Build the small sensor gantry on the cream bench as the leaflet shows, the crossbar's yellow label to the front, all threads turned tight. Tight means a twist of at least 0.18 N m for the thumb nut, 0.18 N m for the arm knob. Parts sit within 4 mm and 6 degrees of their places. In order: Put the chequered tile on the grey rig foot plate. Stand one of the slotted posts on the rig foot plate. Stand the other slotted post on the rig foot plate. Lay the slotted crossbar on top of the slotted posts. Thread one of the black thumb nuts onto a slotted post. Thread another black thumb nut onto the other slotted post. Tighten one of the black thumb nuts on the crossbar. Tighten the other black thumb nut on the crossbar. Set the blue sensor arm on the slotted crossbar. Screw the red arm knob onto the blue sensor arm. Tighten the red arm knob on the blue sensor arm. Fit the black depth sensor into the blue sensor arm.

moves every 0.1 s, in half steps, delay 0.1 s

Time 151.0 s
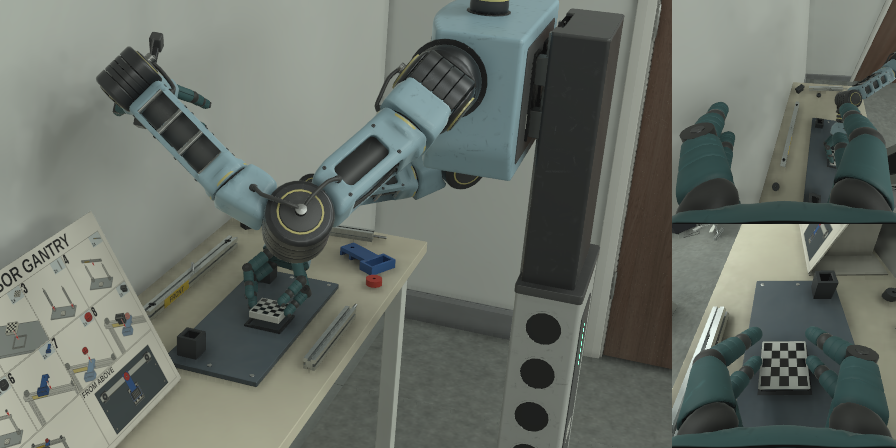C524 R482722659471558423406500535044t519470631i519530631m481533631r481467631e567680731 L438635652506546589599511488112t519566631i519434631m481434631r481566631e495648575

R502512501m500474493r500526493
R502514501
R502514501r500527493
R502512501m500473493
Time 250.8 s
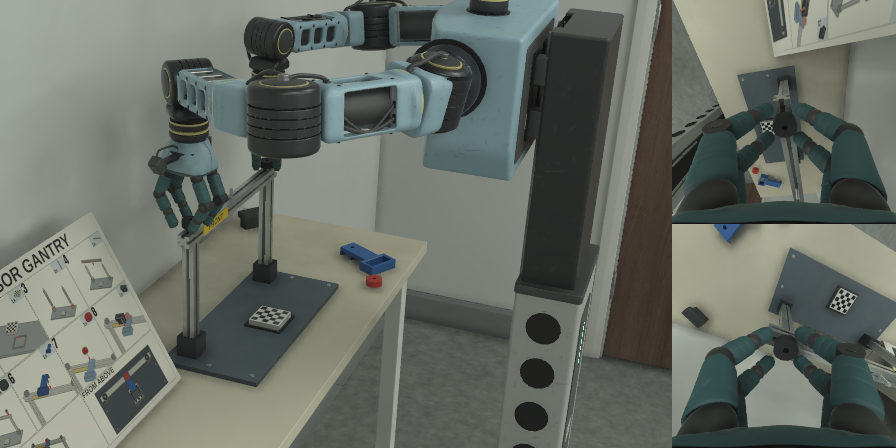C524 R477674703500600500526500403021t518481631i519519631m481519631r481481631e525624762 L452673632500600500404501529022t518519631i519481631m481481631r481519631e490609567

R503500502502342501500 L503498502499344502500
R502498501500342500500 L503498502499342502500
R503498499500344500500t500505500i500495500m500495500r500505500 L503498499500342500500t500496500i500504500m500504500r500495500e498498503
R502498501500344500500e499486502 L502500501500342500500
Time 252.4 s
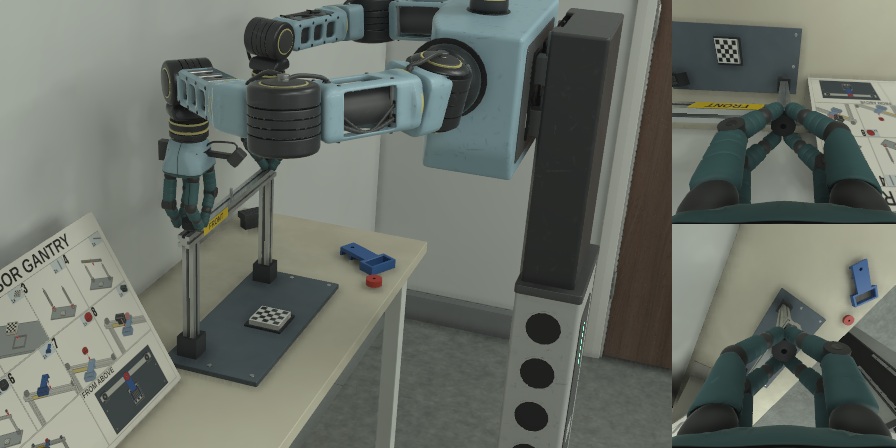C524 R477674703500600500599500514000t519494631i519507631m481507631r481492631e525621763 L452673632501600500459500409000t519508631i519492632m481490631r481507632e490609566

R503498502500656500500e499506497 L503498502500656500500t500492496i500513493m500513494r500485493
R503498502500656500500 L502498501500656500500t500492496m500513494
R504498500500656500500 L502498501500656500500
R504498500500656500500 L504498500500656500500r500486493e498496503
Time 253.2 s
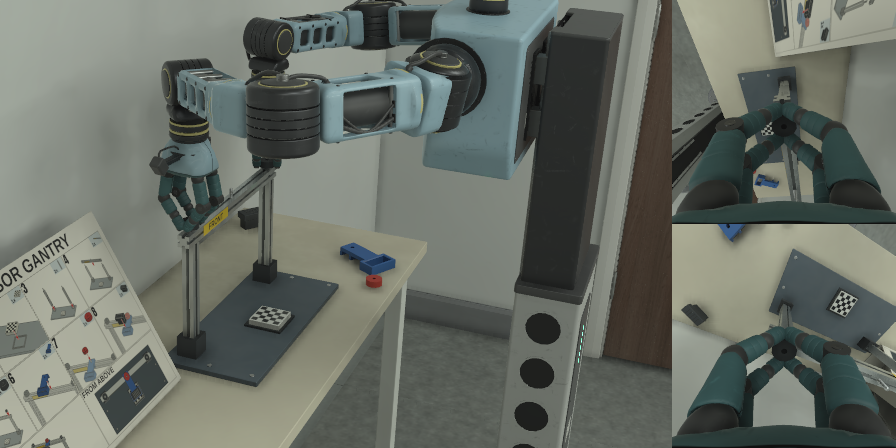C524 R477674703500600500497500400000t519495631i519507631m481506631r481493631e525625762 L452674632501600499417501556000t519505630i519492631m481494630r481506631e490609566

R503498502499656502500 L502498501502656501500
R503498502500656500500e500514496 L504498500502656501500
R503498502500656500500 L504498500502656501500e498498503
R503498499500656500500 L504498500500656500500
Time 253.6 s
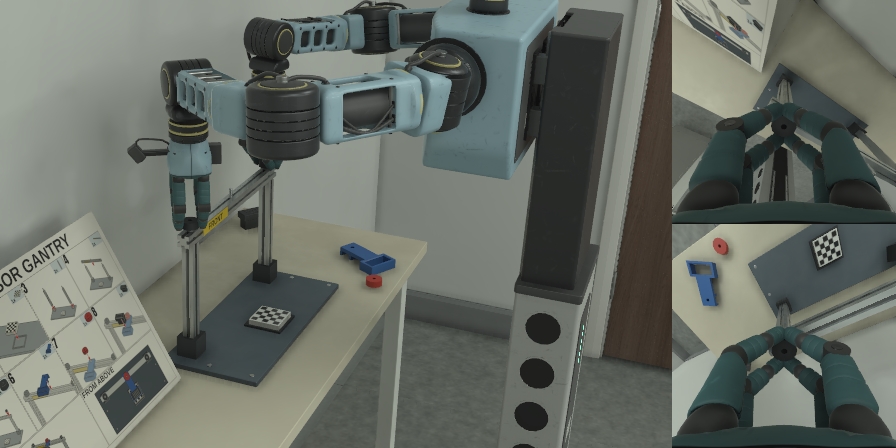C524 R477674703500600500421500438000t519495631i519507631m481506631r481493631e526627762 L452674632501600500489500599000t519504630i519492631m481494630r481506631e490610566

R504498500500656500500 L502498501500656500500
R503498502500656500500 L503498502501656498500
R503498502499656502500e503514499 L503498502501656498500
R503498502500656500500 L503498502501656498500e499494502
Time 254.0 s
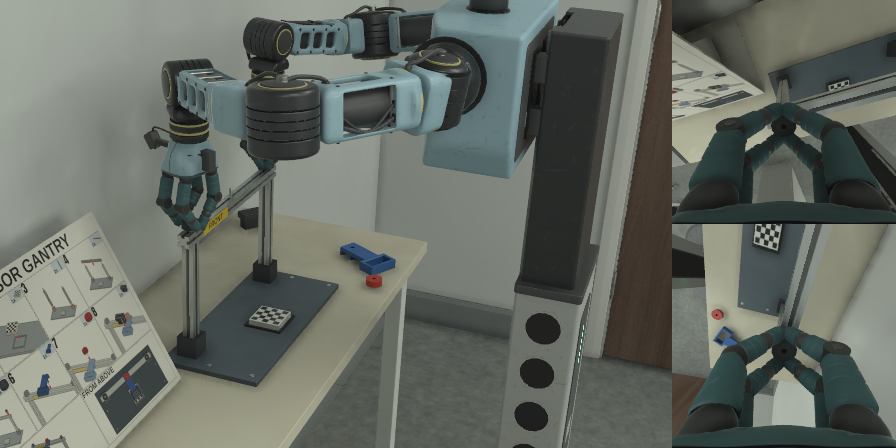C524 R477674703500600500402500520000t519495631i519507631m481506631r481493631e526630761 L452674632500600499569500572000t519504630i519492631m481494630r481506631e490610566

R503498502500656500500 L503498502500656500500
R503498502500656500500 L502498501500656500500
R502498501500656500500 L502498501500656500500
R503498502500656500500 L503498499501656498500
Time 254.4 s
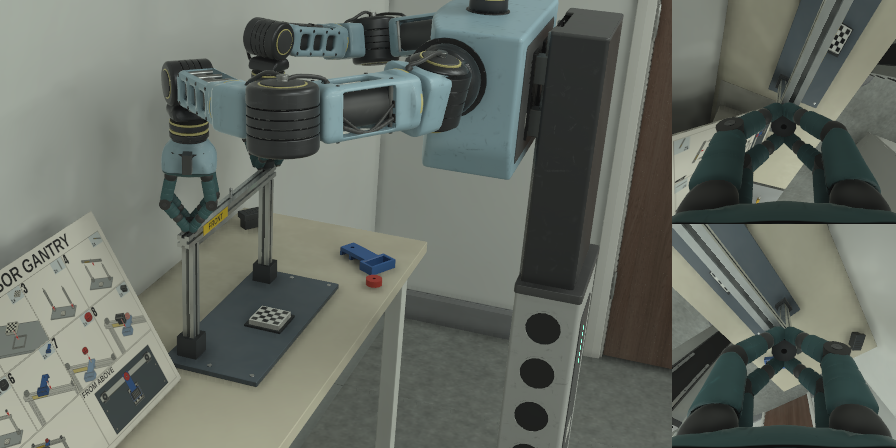C524 R477674703500600500453501588000t519495631i519507631m481506631r481493631e527632760 L452674632500600499600500493000t519504630i519492631m481494630r481506631e490609566

R503500502502628501500t500506497i500490495m500490495r500510495 L504498500501628498500t499496498i500511495m500509496r500488494
Rt500499499i500499498m500499498r500501498 Lt499503500i500502498m500501498r500498497
Rt499490500i500508500m500509500r500492500 Lt499511501i500493500m500491500r500509499
R503498499t499487501i500511501m500512501r500488501 Lt500513501i500489500m500488501r500512500
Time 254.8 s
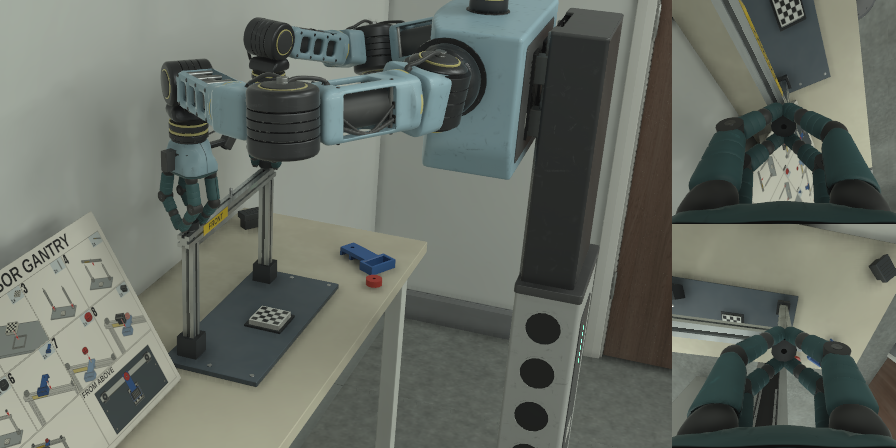C524 R477674703500600500524500597000t519494631i519507631m481506631r481493630e527636759 L452674632501600500570499428000t519505630i519492631m481494630r481506631e490610566

Rt499487501i500512501m500513501r500488501 Lt500513501i500489501m500487501r500513500
Rt500491500i500507500m500507500r500490500 Lt500509501i500493501m500493501r500510500
Rt500498500i500503500r500497500 L502498501t499506500i500497500r500507500
Rt500501500 Lt499500500r500501500
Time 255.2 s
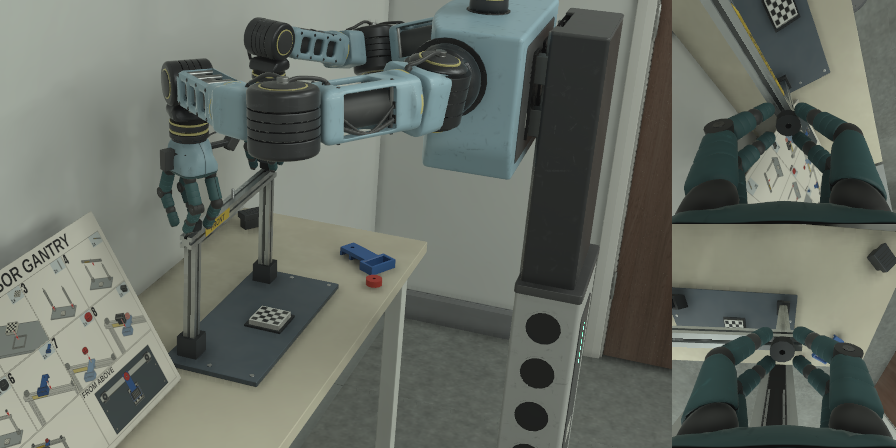C524 R477674703500600500528500596022t518480631i519518631m481519631r481481631e527636758 L452674632501600500566499425022t519520631i519482631m481482631r481519631e490610566

Rr500502500 Lt500498500r500498500
R503500502500478500500 L503498502499478502500t500497500r500497500
R503498502500432500500t500501500e498484508 L503498502499432502500i500501500e498494503
R503498502500388500500 L503498502499388502500
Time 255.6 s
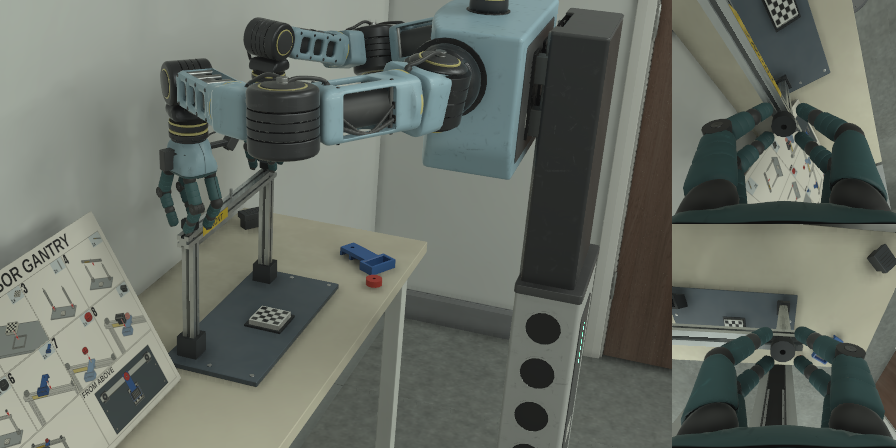C524 R477674703500600500526500597022t518481631i519519631m481519631r481481631e527636759 L452674632501600500568499427023t518520631i519481631m481481631r481520631e490610566

R503498502500360500500 L502498501499360502500
R502498501500350500500 L502498501500350500500
R502500501498346499500 L503498499500346500500
R502500501498344499500e498476508 L503498499499344502500e499496502
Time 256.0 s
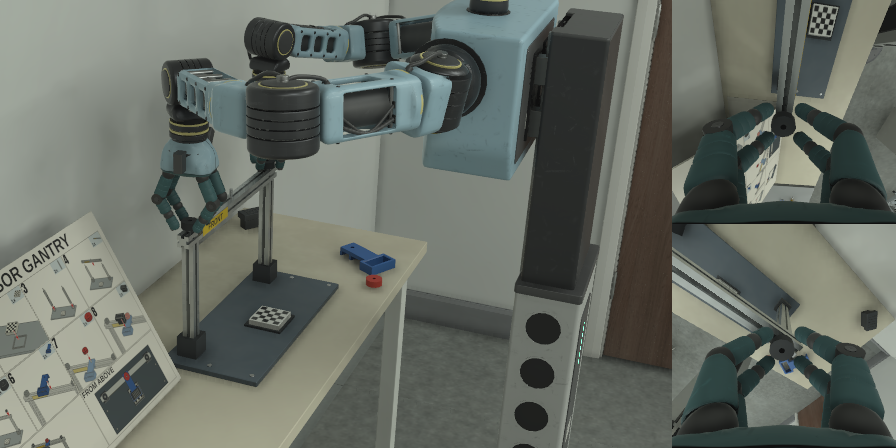C524 R477674703500600501459499591021t518481631i519519631m481519631r481481631e526633760 L452674632501600499599499486021t518519631i519482631m481481631r481519631e490610567

R503500502500344500500 L502498501499342502500
R503498502500344500500 L503498502499342502500
R503498502500342500500 L503498502499344502500
R502498501500342500500 L503498502499344502500
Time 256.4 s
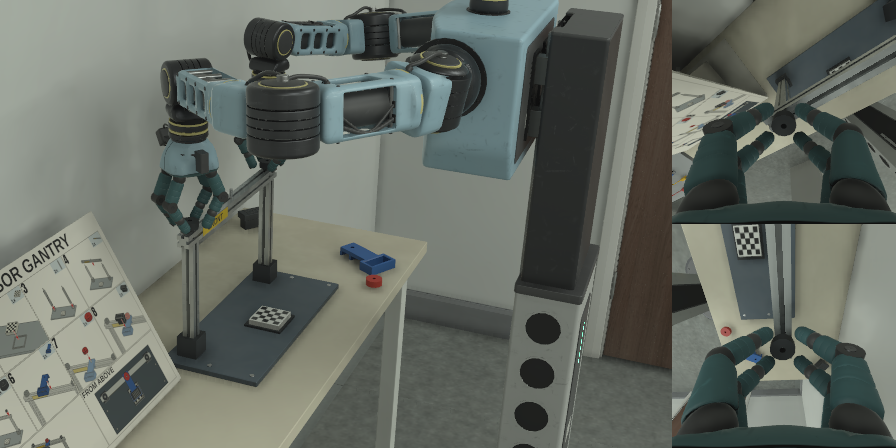C524 R477674703500600500404500527021t518481631i519519631m481519631r481481631e526629761 L452674632501600500574500567021t518519631i519482631m481481631r481519631e490609566

R502498501500344500500 L502498501499344502500e499494502
R503500502500344500500e498482503 L502498501499344502500
R503500502500344500500 L503498502499344502500
R503498502500344500500 L503498502499342502500
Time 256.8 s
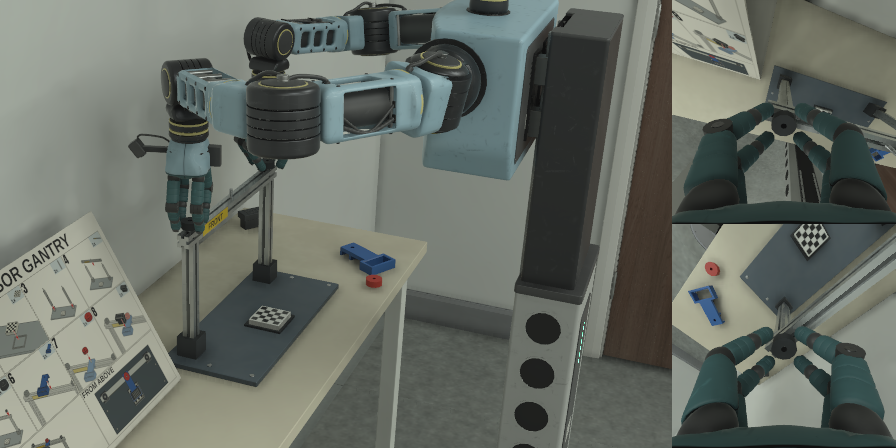C524 R477674703500600500418500443021t518481631i519519631m481519631r481481631e526627762 L452674632500600500496500600021t518519631i519482631m481481631r481519631e490609566

R502498501500344500500 L504500500500342500500
R503498499500342500500 L503498499500344500500
R503500499500342500500e497484501 L502498501500344500500
R502500501500344500500 L502498501499344502500
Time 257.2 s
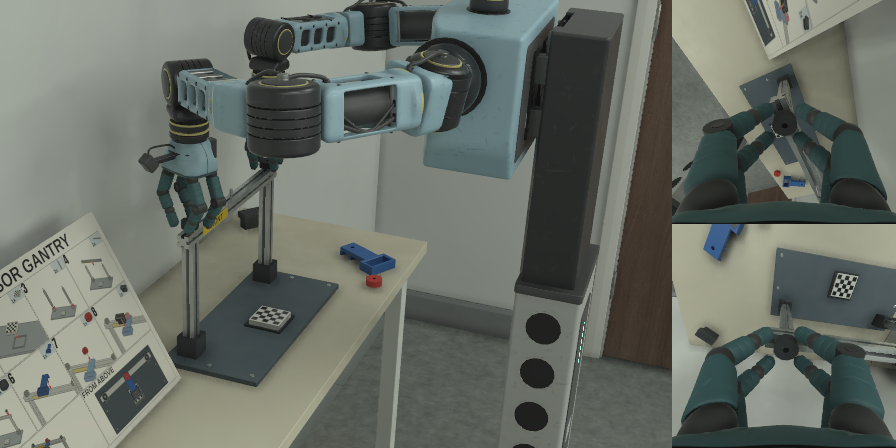C524 R477674703500600500491500400021t518481631i519519631m481519631r481482631e526625762 L452674632500600500420500560021t518519631i519482631m481481631r481519631e490609566

R503498502500344500500 L503500502497344501500
R503498502500344500500 L503498502497344501500
R503498502500344500500 L503498502500342500500e499494502
R502498501499344502500t500505500i500495500m500496500r500504500 L502498501500342500500t500495500i500504500m500505500r500495500
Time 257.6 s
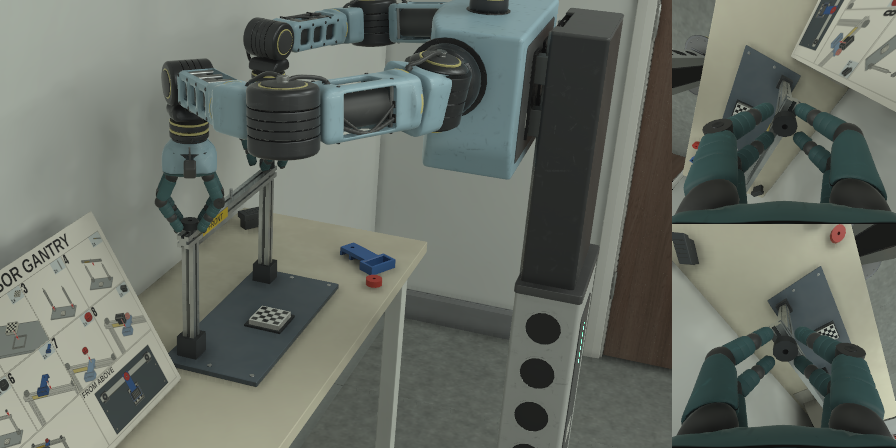C524 R477674703500600500571500430021t518481631i519519631m481519631r481482631e525623762 L452674632500600499403500477021t518519631i519482631m481481631r481519631e490610566

R502500501499342502500e499488502 L502498501500342500500
R503500502499342502500t500505500i500495500m500496500r500505500 L502498501499344502500t500495500i500504500m500505500
R503500502502342501500t500505500i500495500m500496500r500505500 L503498502499344502500t500495500i500504500m500505500r500495500
R503498502502368501500t500505500i500495500m500496500r500504500 L503498502499368502500t500495500i500504500m500505500r500495500
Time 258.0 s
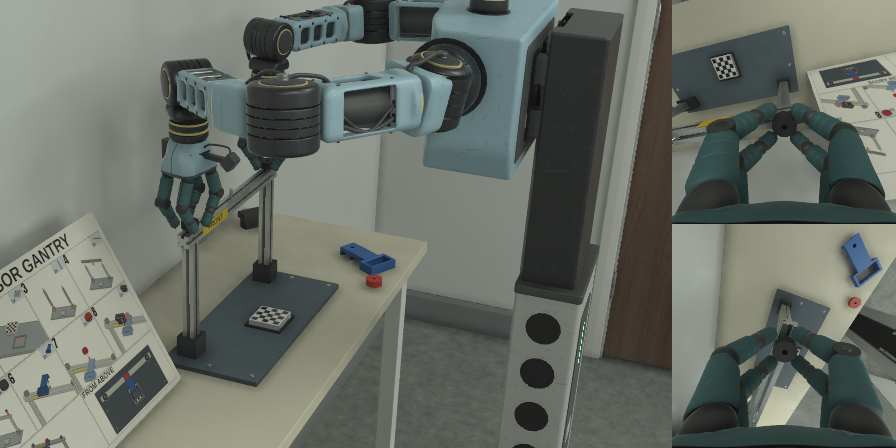C524 R477674703500600500598500521011t518487631i519514631m481515631r481486631e525621763 L452674632500600500466500406012t518514631i519486631m481486631r481514631e490609566

R502498501500416500500t500505500i500495500m500496500r500505500 L503498502500416500500t500495500i500504500m500505500
R502498501500464500500t500505500i500495500m500496500r500505500 L503500499500462500500t500495500i500504500m500505500r500495500
R502500501500492500500t500505500i500495500m500496500r500505500 L503500499500492500500t500499500i500504500m500501500r500495500
R503500502499526502500t500502500i500495500m500501500r500505500 L502500501500526500500i500505500r500495500
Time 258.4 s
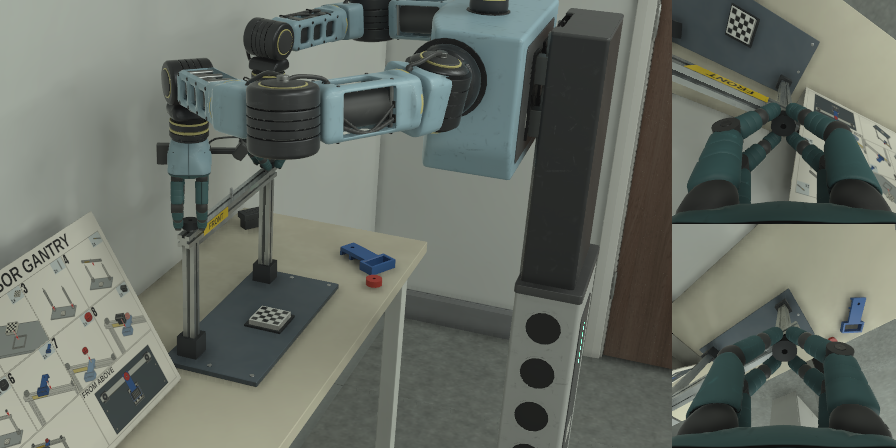C524 R477674703500600500578500562000t518493631i519509631m481511631r481490631e525620763 L452674632500600500511500401003t518509632i519490631m481490632r481509631e490610566

R503500502499572502500t500502499i500497499m500497499r500504499 L503500502500574500500i500505500m500500499r500495500
R503500502500614500500t500506497i500491496m500491496r500509496e500502500 L503498502500616500500t500499499i500503499m500502499r500498499e496496503
R503500502500640500500t500510495i500487493m500486494r500512493 L503498502500640500500t500495498i500505497m500507497r500494497
R502498501500652500500m500486494 L502498501501650498500t500492497i500509495m500511496r500490495
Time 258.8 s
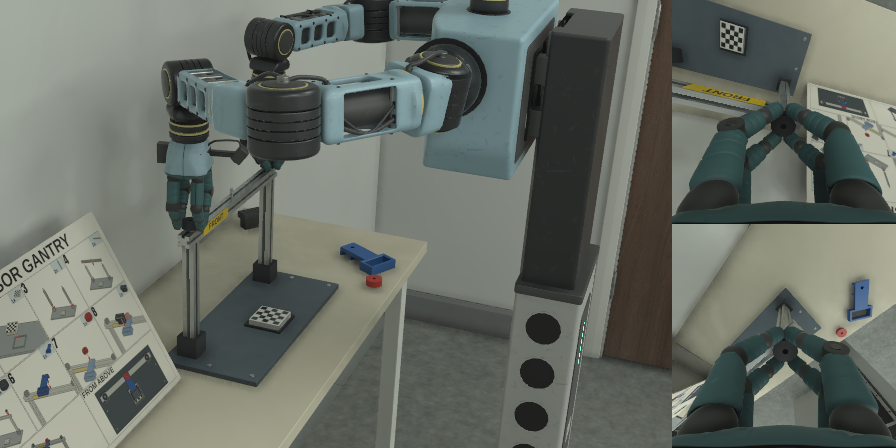C524 R477674703500600500596500526000t518494631i519506631m481510631r481494631e525621763 L452674632500600500470500405001t518509631i519492632m481490631r481507632e490609566

R502498501500656500500r500510495 L502498501501654498500t500491496i500513493m500513494r500486493
R504498500500656500500 L503498502500656500500t500493497m500511495e499494502
R504498500500656500500e499506497 L503498502500656500500t500493497m500511495
R504498500499656502500 L504498500500656500500i500512495r500488494
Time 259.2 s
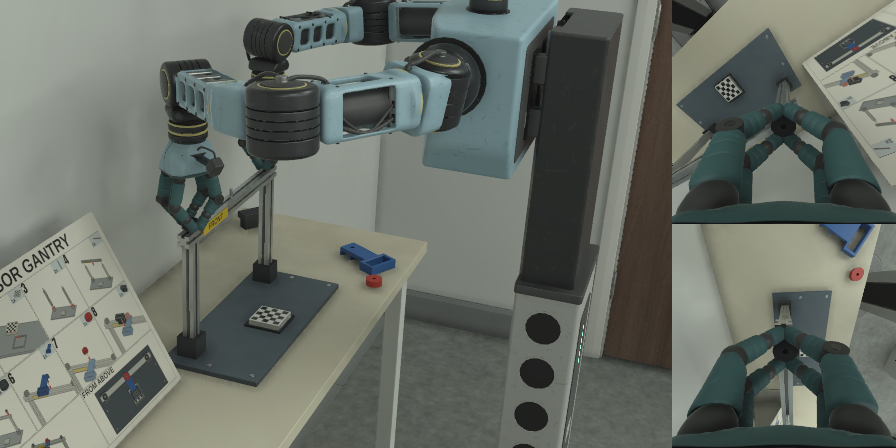C524 R477674703500600500588500453000t519494631i519506631m481508630r481495630e525623762 L451674632501600500413501450000t519506630i519493630m481493630r481506631e490609566

R502498501499656502500 L504496500500656500500
R502498501500656500500 L504498500500656500500
R503498502498656499500 L503498502500656500500
R503498502500656500500e501510498 L502498501501656498500
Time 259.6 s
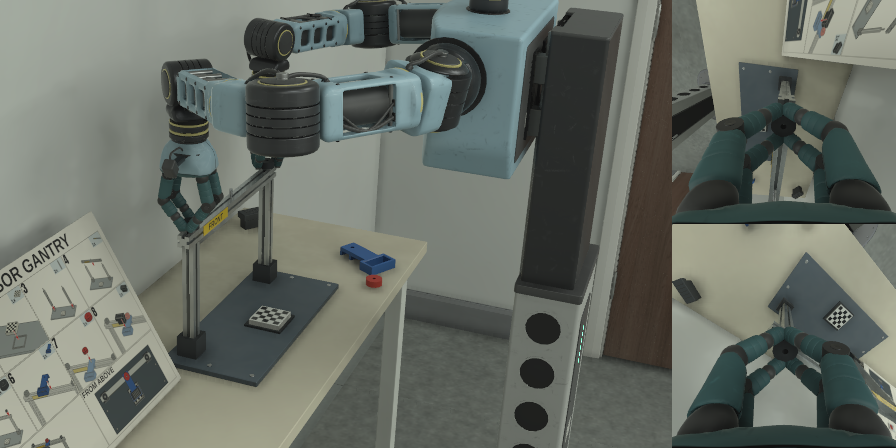C524 R477674703500600500521500402000t519494631i519506631m481508630r481495630e525624762 L452674632501600499406501535000t519505630i519492631m481493630r481506631e490609566

R503498502499656502500 L502498501501656498500
R503498502499656502500 L503498502501656498500
R502498501500656500500 L504498500503656499500
R502498501500656500500e500512496 L504498500503656499500e499496502
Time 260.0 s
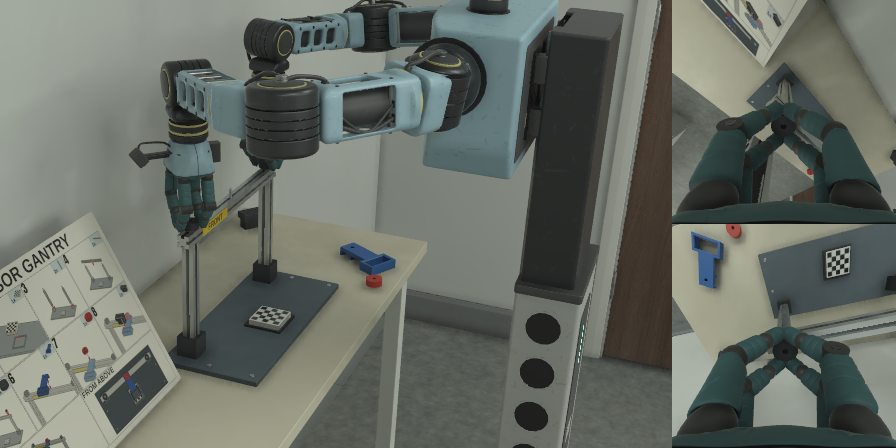C524 R477674703500600500430500428000t519494631i519506631m481508630r481495630e526627762 L452674632501600499477501597000t519505630i519492631m481493630r481506631e490610567

R502498501500656500500 L503498499502656501500
R504498500499656502500 L502498501500656500500
R504498500499656502500 L503498502500656500500
R503498502500656500500e500514496 L503498502501656498500
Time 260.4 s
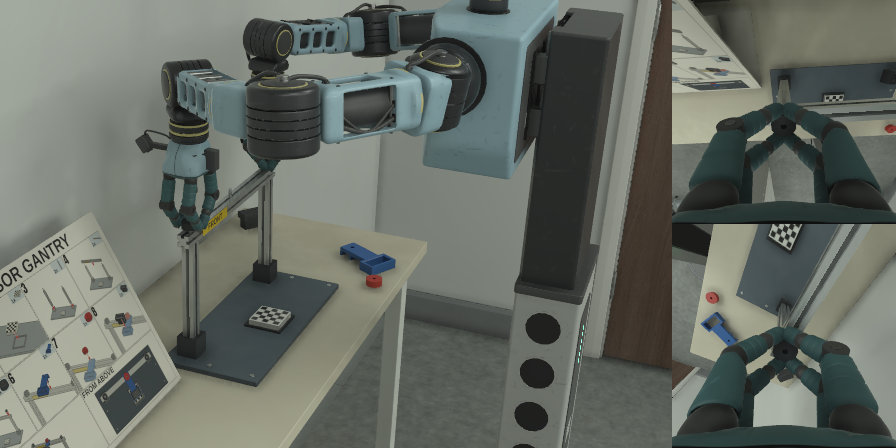C524 R477674703500600500400500497000t519494631i519506631m481508630r481495630e526629761 L452674632500600500550500586000t519505630i519492631m481493630r481506631e490609566

R503498502500656500500 L503498502501656498500e499496502
R503498502500656500500 L502498501501656498500
R503498502500656500500 L502498501500656500500
R503498502500656500500 L502498501500656500500
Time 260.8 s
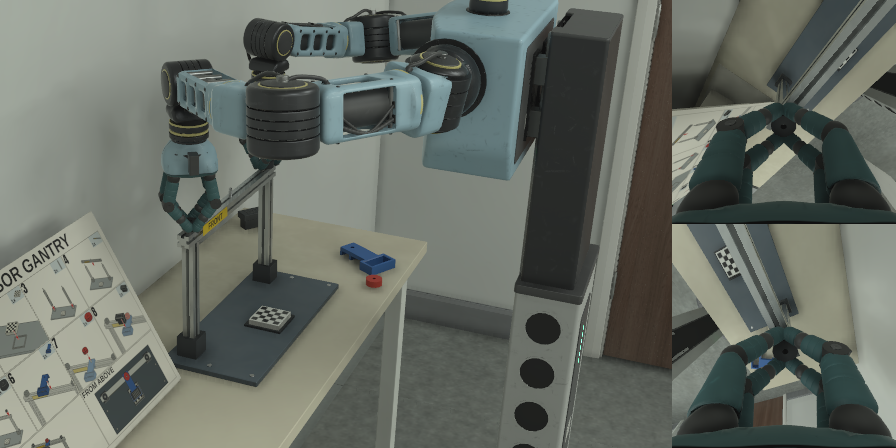C524 R477674703500600500433500574000t519494631i519506631m481508630r481495630e526631761 L452674632501600500599499517000t519505630i519492631m481493630r481506631e490609566

R503498502500656500500 L503498502500656500500
R503498502500634500500t500507497i500490495m500491496r500508496e500514491 L504498500500634500500t499495498i500511495m500510496r500489495
Rt500500499i500498498m500498499r500500499 Lt499502499i500503497m500502498r500498497
Rt500491500i500508500m500507501r500491501 Lt499510501i500493500m500492501r500508500
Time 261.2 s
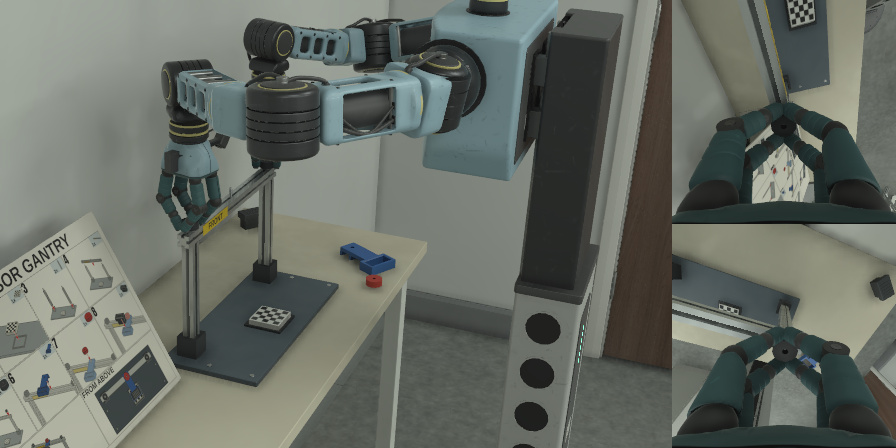C524 R477674703500600500512500599000t519494631i519506631m481508630r481495630e527635759 L452674632500600500578500437000t519505630i519492631m481493630r481506631e490610566

Rt500488500i500512500m500511501r500487501 L502498501500512500500t500512501i500489500m500488501r500512500
R502498501500502500500t500489500i500514501m500511501r500487501 Lt500512501i500489501m500487501r500512501
Ri500512501m500510501 Lt500506501i500491501r500508501
R502500501t500498500i500504500m500503500r500497500 Lt500502500i500497500m500497500r500503500
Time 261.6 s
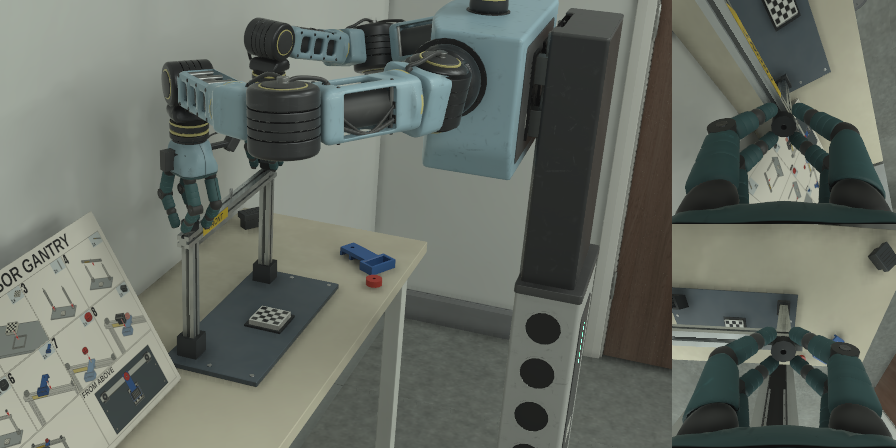C524 R477674703500600500529500596018t519482631i519517631m481518631r481483631e527635759 L452674632500600500566500425020t519518631i519483631m481482631r481517631e490610566

L503498502
Ri500498500 Lt500499500i500501500m500501500
R504498500500478500500m500499500 L503498502500478500500
R504498500500432500500 L502498501500432500500
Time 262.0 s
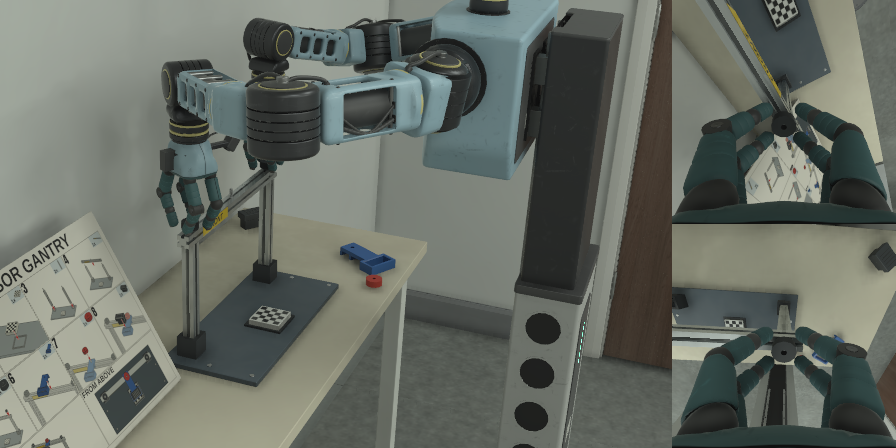C524 R477674703500600500528500596021t519481631i519519631m481520631r481481631e527635759 L452674632500600500566499425022t519519631i519481631m481481631r481519631e490610566

R503498502502388501500 L502498501500388500500e499494502
R502498501500360500500 L502498501499360502500
R502498501500350500500 L503498502499348502500
R502500501500346500500e498476508 L504498500499344502500
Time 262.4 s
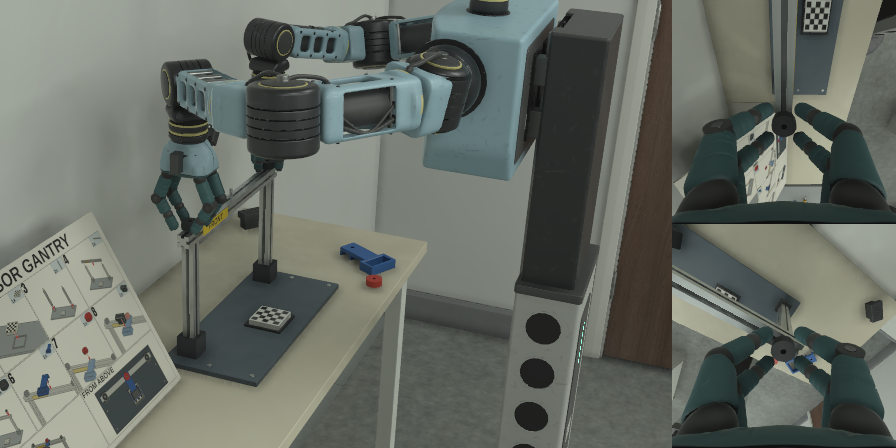C524 R477674703500600500469500595021t519481631i519518631m481519631r481481631e526634760 L452674632500600500597499476021t519518631i519481631m481481631r481519631e490609566

R503498502500344500500 L504498500500344500500
R503500502500342500500 L503498499500344500500
R503498502500342500500 L502498501499344502500
R503500502500344500500 L502498501499344502500
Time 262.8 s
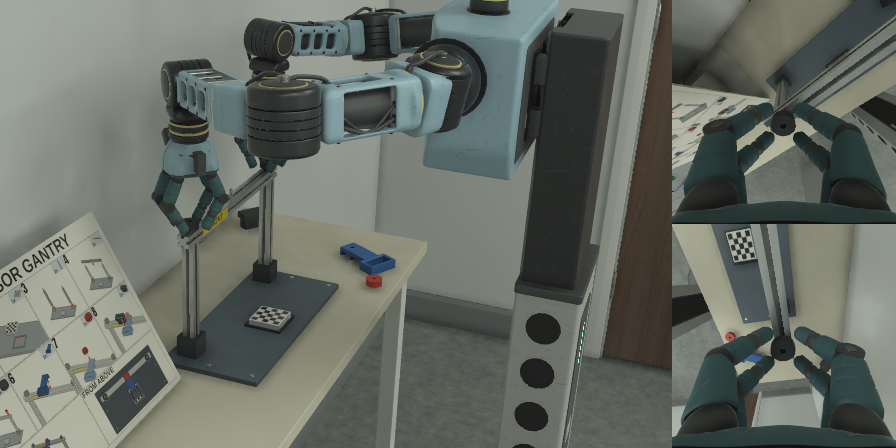C524 R477674703500600501407500537021t519481631i519518631m481519631r481481631e526630761 L452674632501600500581500559021t519518631i519481631m481481631r481519631e490610566

R502498501500344500500 L503498502499344502500e499494502
R502498501500344500500 L503498502499344502500
R502498501500344500500e498482503 L503498502499342502500
R503500502500344500500 L503498502500342500500
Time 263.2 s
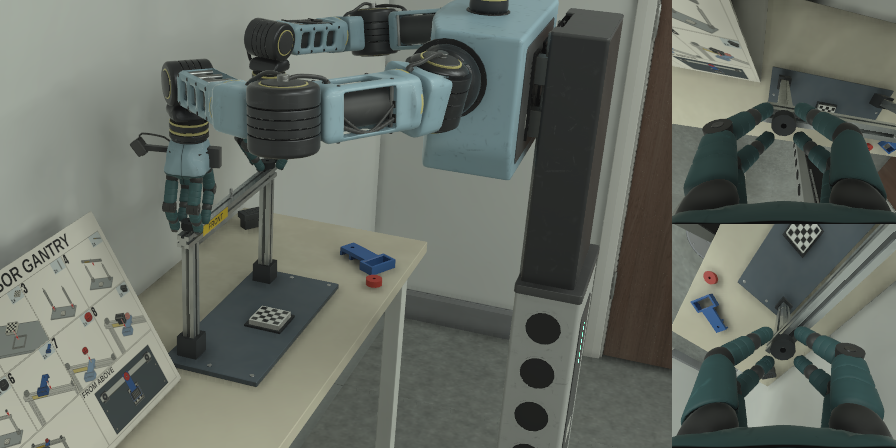C524 R477674703500600500412500452021t519481631i519518631m481519631r481481631e526628762 L452674632500600500507500600021t519518631i519481631m481481631r481519631e490609566

R503500502500344500500 L502498501500344500500
R503498502500342500500 L502498501500344500500
R502498501500342500500e497484501 L502500501497344501500
R502498501500344500500 L504500500497344501500
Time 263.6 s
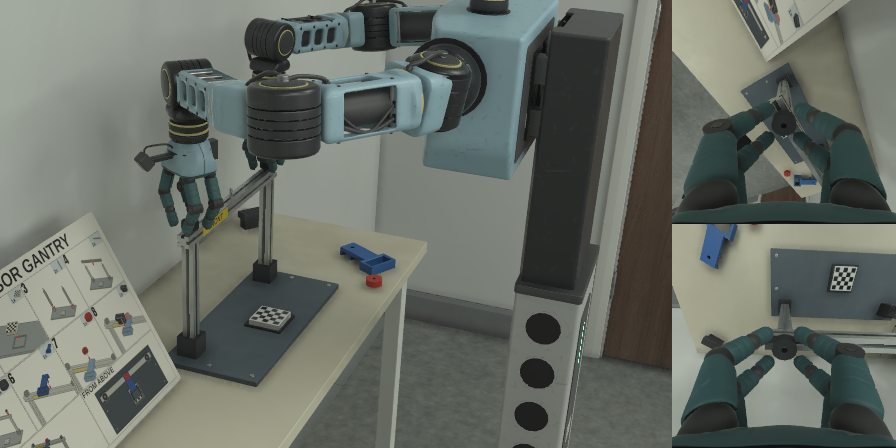C524 R477674703500600500481500402021t519481631i519518631m481519631r481481631e526625762 L452674632500600500427500569021t519518631i519481631m481481631r481519631e490609566

R502498501500344500500 L503500502499344502500
R503500502500344500500 L503498502499342502500e499494502
R503500502502344501500 L503498502500342500500
R503500502502344501500e499488502 L502498501500342500500
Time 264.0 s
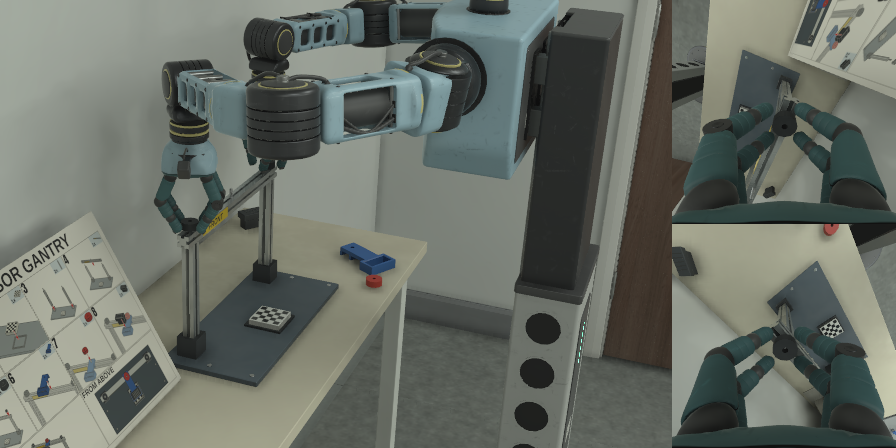C524 R477674703500600500571500430021t519481631i519518631m481519631r481481631e526623763 L452674632500600500403500477021t519518631i519481631m481481631r481519631e490609566

R502498501502344501500t500504500i500495500m500495500r500504500 L502498501500344500500t500494500i500505500m500505500r500495500
R502498501500342500500 L502498501499344502500
R503498499500342500500t500504500m500495500r500504500 L503498499499344502500t500494500i500505500m500505500
R504498500500342500500t500504500i500495500m500495500r500504500e501490503 L503498502499344502500t500494500i500505500m500505500r500495500
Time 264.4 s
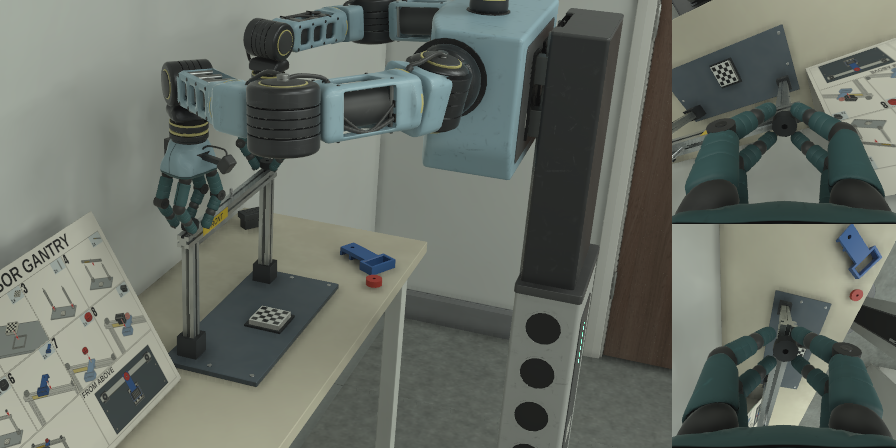C524 R477674703500600500600500499014t519485631i519515631m481515631r481484631e525622763 L452674632500600500446500416012t519513631i519485631m481485631r481515631e490609566

R503498502500368500500t500504500i500495500m500495500r500504500 L503498502500366500500t500494500i500505500m500505500r500495500
R503500502500416500500t500504500m500495500r500504500 Lt500494500i500505500m500505500
R502500501500464500500t500504500i500495500m500495500r500504500 L502498501500462500500t500495500i500505500m500505500r500495500
R502500501499492502500t500504500i500495500m500495500r500504500 L502498501500494500500i500505500m500499500r500501500
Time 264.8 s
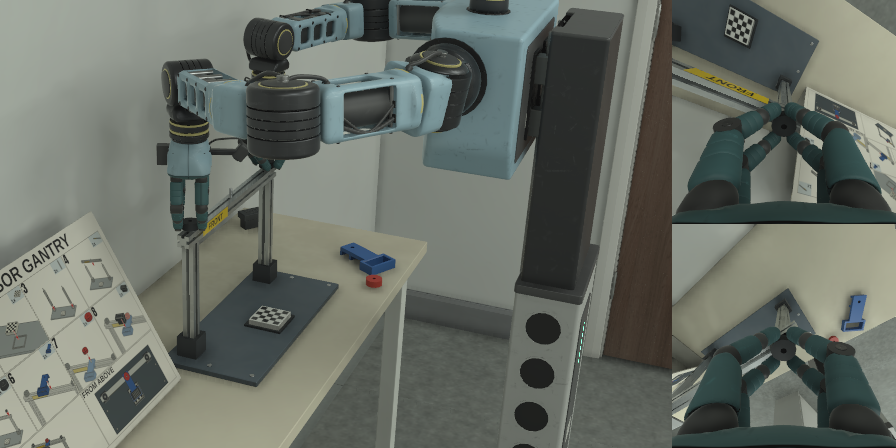C524 R477674703500600500578500562004t519490631i519510631m481509631r481489631e525620763 L452674632500600500511500401000t519507632i519490631m481490631r481510631e490610566

R502500501499526502500t500504500i500498500m500495500r500504500 L502500501500526500500t500497499i500503499m500503499r500498499
R503500502500570500500t500505500i500501500r500499500 L504500500500570500500t500494497i500507496m500508496r500493497
R503500502500612500500t500501499i500496498m500497498r500503498e498502499 L503498502500610500500t500493496i500509495m500510496r500491496e496494503
R503500502500636500500t500504498i500491497m500492496r500508497 L503498502500636500500t500493496i500510495m500510496r500490496
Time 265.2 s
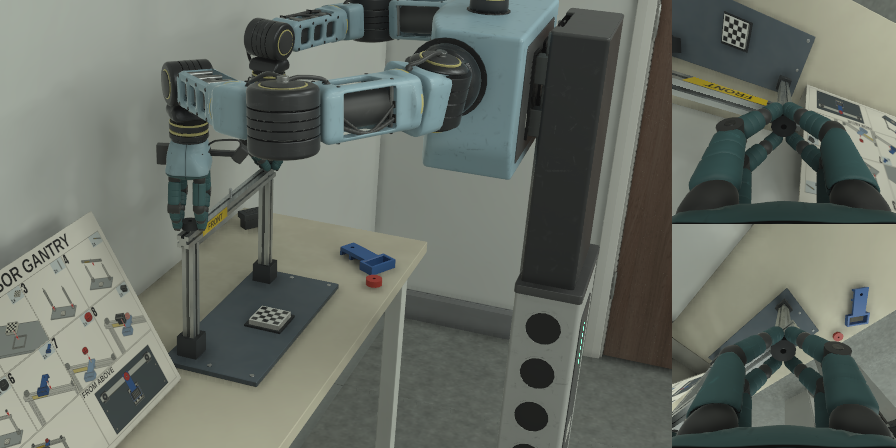C524 R477674703500600500593500536000t519493631i519508631m481507632r481490631e525621763 L452674632500600500481500402000t519504631i519492631m481493630r481508630e490610566

R502500501500646500500t500507496i500486494m500488494r500513495 L502498501500646500500t499493497i500511495m500510496r500490496
R503498502500650500500m500487494r500512495 L503498502500650500500t499492497i500512495m500510496r500490496
R503498502500650500500t499508496i500488494r500511495 L504496500500650500500t499493497i500511495m500510495r500489495
R503498502500650500500e501510498 L504496500501652498500
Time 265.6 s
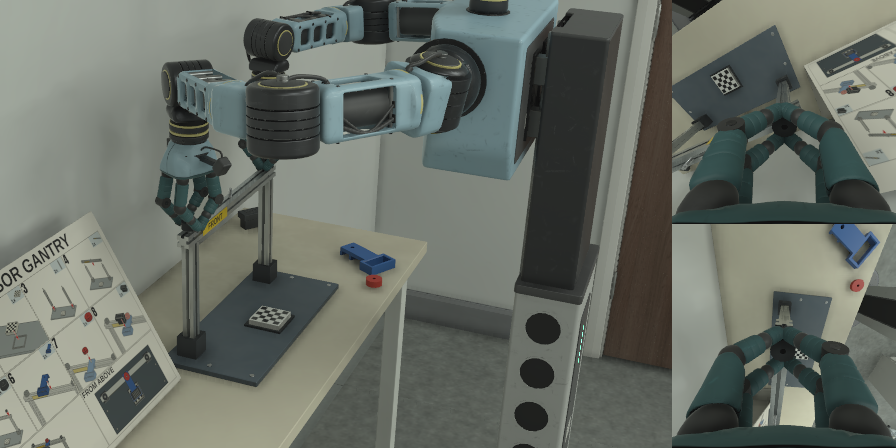C524 R477674703500600500590500456000t519493630i519505630m481506631r481493630e525622763 L452674632500600500415500447000t519501630i519495630m481494630r481507630e490610566

R502498501500652500500 L503498499501652498500m500511495
R502498501500652500500 L502498501500652500500
R503498502500652500500e501508498 L502498501500650500500e498494503
R503498502500652500500 L503498502500650500500i500511495
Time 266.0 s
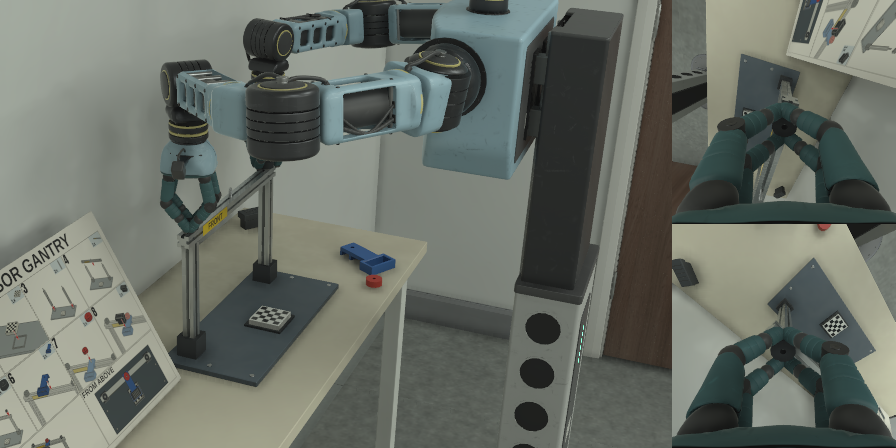C524 R477674703500600500527500404000t519493630i519505630m481506631r481493630e525624762 L452674632501600500404501529000t519501630i519494630m481494630r481507630e490610566

R503498502500650500500 L503496502500650500500
R503498502499650502500 L504498500500652500500
R503498502499650502500e501510498 L504498500500652500500
R504498500500652500500 L503498502501652498500
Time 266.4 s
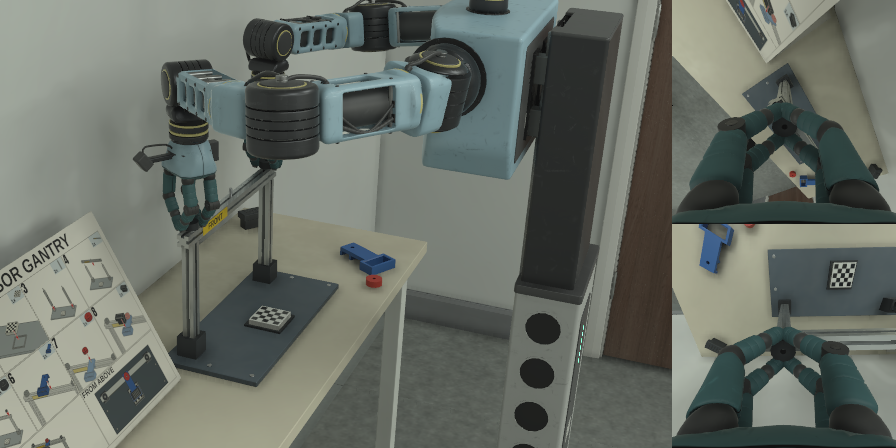C524 R477674703500600500446500416000t519493630i519505630m481506631r481494630e526626762 L452674632500600499458501591000t519501630i519494630m481495630r481507630e490610566

R503498502500652500500 L503498502501652498500
R503498502500652500500 L502498501503652499500e498498503
R503498502500630500500 L502498501502630501500
R503498502500586500500 L503496502500584500500
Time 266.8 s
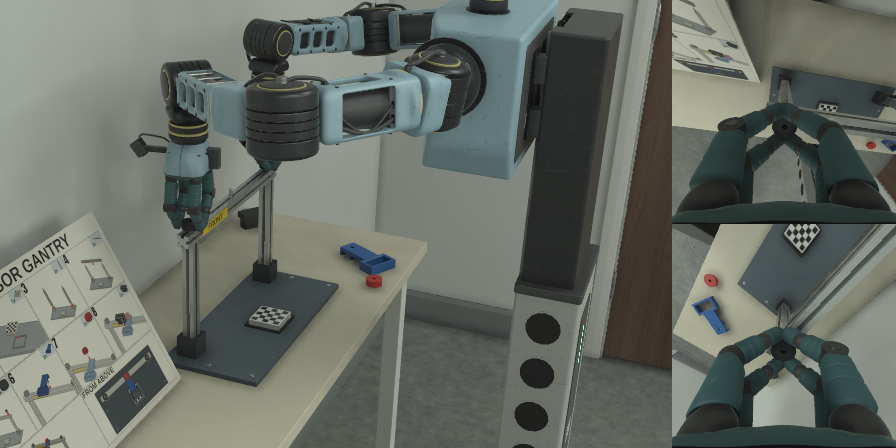C524 R477674703500600500402500483000t519493630i519504630m481506631r481494630e526628761 L451674632501600500538500592000t519501630i519494630m481495630r481507630e490610566

L503496502500542500500
hold
hold
hold
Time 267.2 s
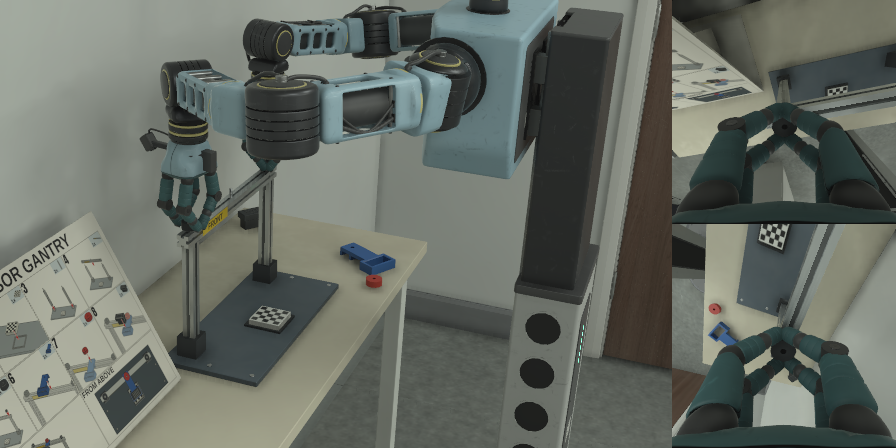C524 R477674703500600500400500501000t519493630i519504630m481506631r481494630e526629761 L451674632501600500554500584000t519501630i519494630m481495630r481507630e490610567

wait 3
L505498503
hold
L505496503
hold
hold
L505498503500512500500
L503498502500538500500
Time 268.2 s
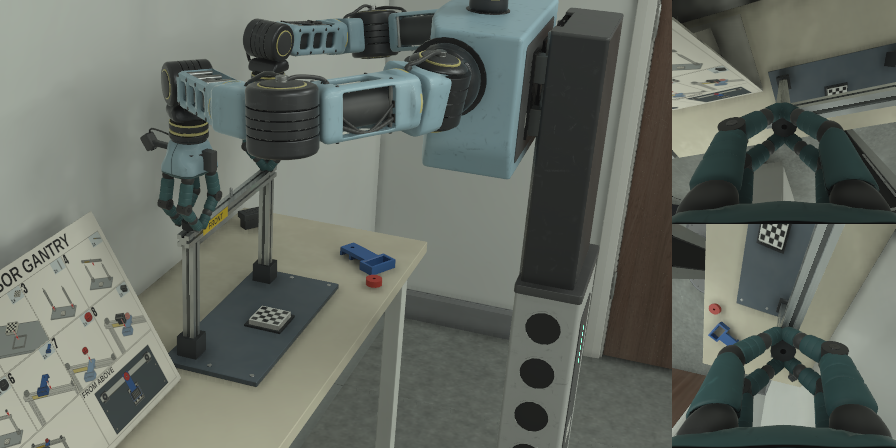C524 R477674703500600500400500501000t519493630i519504630m481506631r481494630e526629761 L452674632501600500554500584000t519501629i519494630m481494630r481507630e490610567

L503498502500560500500
L503498502500574500500
L503498502500580500500
L503498502500582500500
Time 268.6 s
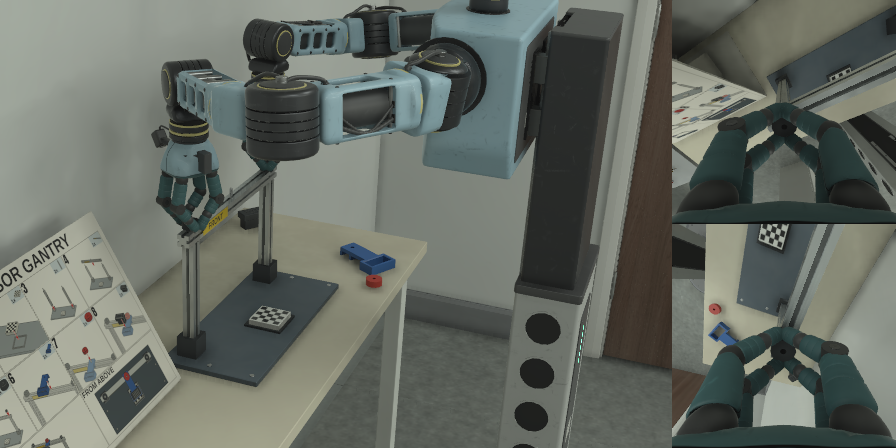C524 R477674703500600500400500501000t519493630i519504630m481506631r481494630e526629761 L452674632500600500578500563000t519501629i519494630m481495630r481507630e490610567

L503498502500572500500
L505498503500548500500
hold
hold
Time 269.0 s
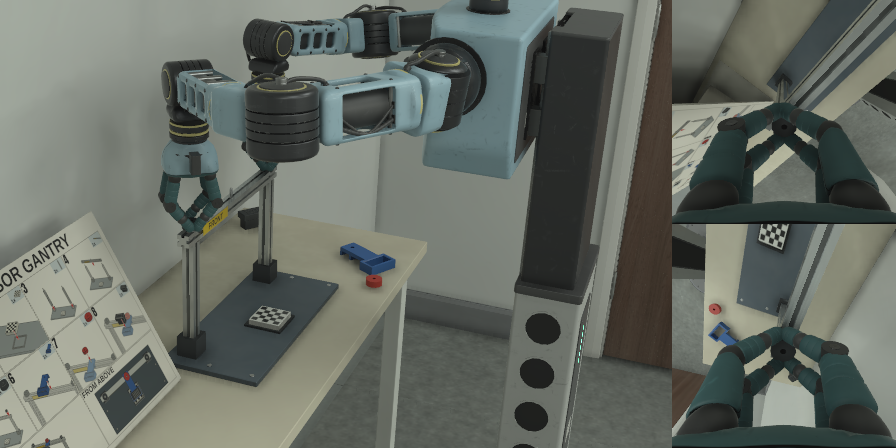C524 R477674703500600500400500501000t519493630i519504630m481506631r481494630e526629761 L452674632500600499595500531000t520500629i519493631m481495630r481507630e490610567

L503498502
hold
hold
R503498502499496502500t500502498i500496497m500494496r500503497 L503498502500494500500t499502500i500506496m500504497r500495497e499492502
R503498502499488502500t500490500i500510500m500509499r500490500 L503498502500486500500t499516502i500492499m500490500r500508500
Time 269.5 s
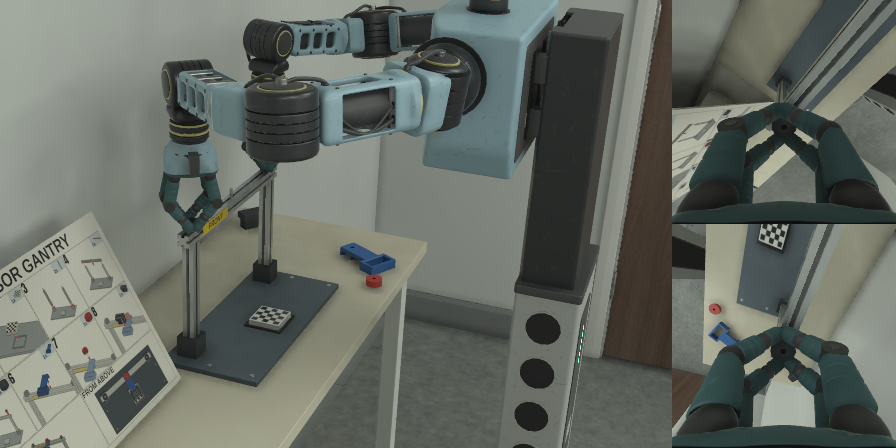C524 R477674703500600500400500501000t519492630i519504630m481506631r481494630e526629761 L452674632500600500596500529000t520500629i519493631m481495630r481507630e490610567

R503498502500482500500t500482501i500521501m500519500r500481501 L503498502500482500500t499523502i500481500m500480501r500518501
R503496502500480500500t500481501i500523502m500522501r500480502 L503496502500480500500t499526502i500479501m500478501r500520501
R503498502500474500500i500521501m500518501r500485501 Li500481501m500483501r500515501
R502498501500468500500t500496500i500509500m500508500r500493500 Lt500507500i500492500m500493500r500507500
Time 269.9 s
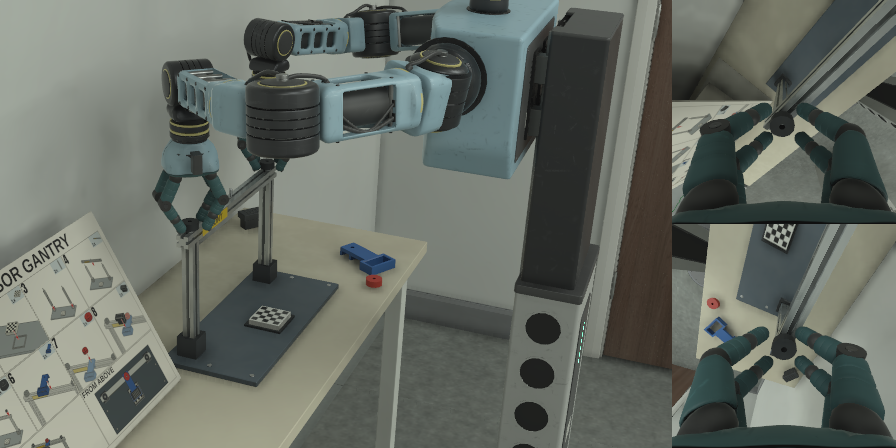C524 R477674703500600500400500492031t519475631i519523631m481523631r481477631e526629761 L452674632501600500593500538031t519524631i519477631m481477631r481523631e490609567

R502500501500462500500i500502500m500502500 Li500498500
R502500501500462500500
R503500499500460500500
R503498502500462500500
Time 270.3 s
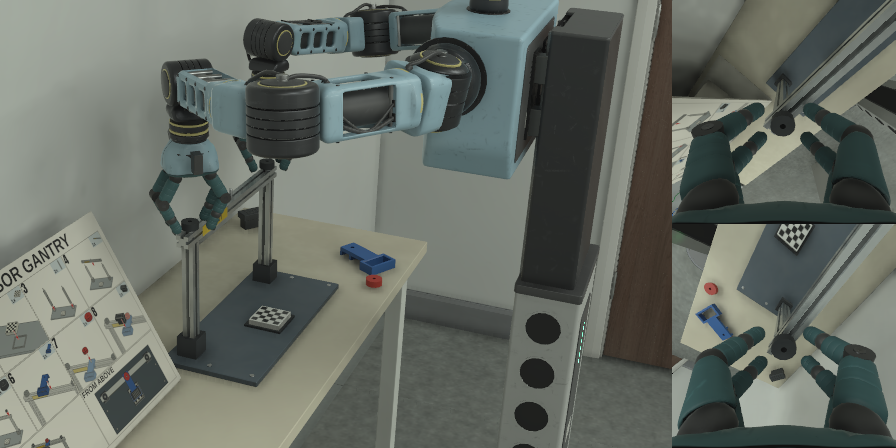C524 R477674703500600500404500472038t519473631i519528631m481528631r481473631e526628761 L452674632501600500592499540039t519528631i519472631m481472631r481527631e490609567

R502498505500472500500 L505498498
R500498509 L507498492
R498500512 L509498489
R498500512 L509498489
